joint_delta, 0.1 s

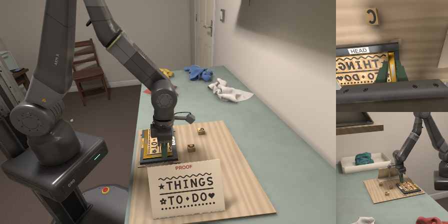R joints -29 40 103 0 42 1, 438 133 50, -8 -4 -100, 46 -89 0, 19. Torso joints 431. Base. Camera 681 -294 519, -38 76 -53, 92 39 -9

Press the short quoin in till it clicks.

R501495503503499497510 B500500500
